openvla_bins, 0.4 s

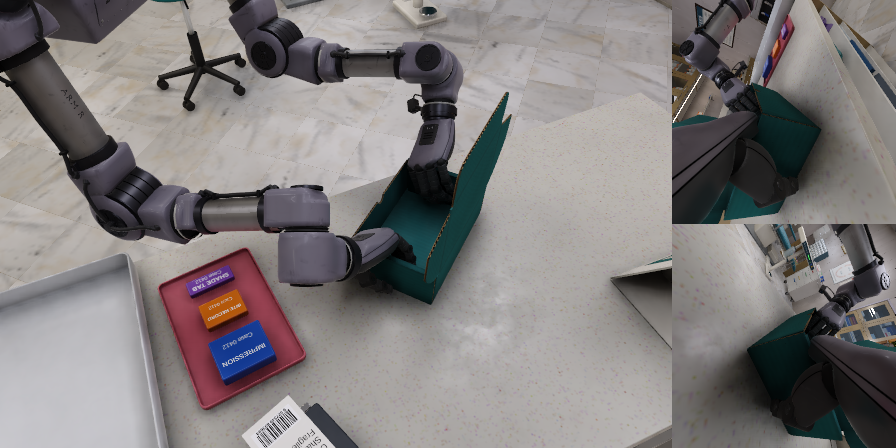R 89 90 852, 54 63 56, 33 -77 55, 17, tips 15 30 123, 22 63 125, 5 62 125, -12 60 122, -31 59 109. L 195 -56 972, 41 82 40, 63 -57 52, 16, tips 15 -27 124, 21 -59 124, 5 -58 125, -12 -56 122, -30 -57 109. Base. Camera 1487, -6 -65 -75

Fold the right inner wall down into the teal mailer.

128 129 128 128 128 128 80 128 126 128 128 129 128 128 130 128 128 133 128 127 133 128 128 128 128 128 128 128 94 128 129 128 129 118 127 128 123 128 127 122 128 127 121 128 128 128 128
